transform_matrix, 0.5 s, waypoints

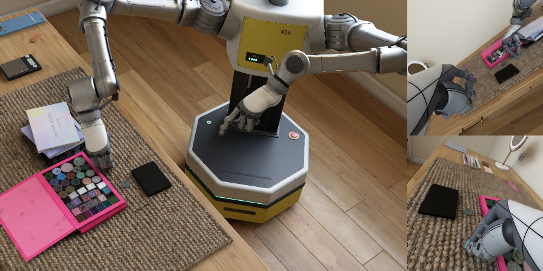R 655 -439 18, -8 18 -98, 94 35 -2, 0, tips 17 42 135, 17 60 136, 7 47 77, -11 44 68. L 595 -61 184, 12 -12 -99, -71 68 -17, 0, tips 27 -85 102, 31 -119 131, 6 -44 71, -10 -41 63. Camera 1711 -99 1319, -68 -4 -73, -14 99 8
right matrix: -0.344 0.935 -0.084 0.655 0.919 0.354 0.177 -0.439 0.195 -0.017 -0.981 0.018; gripper: 0.000; thumb: 0.017 0.042 0.135; index: 0.017 0.060 0.136; middle: 0.007 0.047 0.077; ring: -0.011 0.044 0.068
left matrix: -0.691 -0.712 0.123 0.595 -0.722 0.681 -0.119 -0.061 0.001 -0.171 -0.985 0.184; gripper: 0.000; thumb: 0.027 -0.085 0.102; index: 0.031 -0.119 0.131; middle: 0.006 -0.044 0.071; ring: -0.010 -0.041 0.063

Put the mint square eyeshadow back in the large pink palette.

right matrix: -0.344 0.935 -0.084 0.655 0.919 0.353 0.176 -0.439 0.195 -0.017 -0.981 0.024; thumb: 0.017 0.046 0.134; index: 0.018 0.056 0.135; middle: 0.007 0.047 0.075; ring: -0.011 0.044 0.067
left matrix: -0.692 -0.712 0.122 0.595 -0.722 0.681 -0.119 -0.061 0.001 -0.171 -0.985 0.184; thumb: 0.027 -0.085 0.103; middle: 0.006 -0.044 0.070
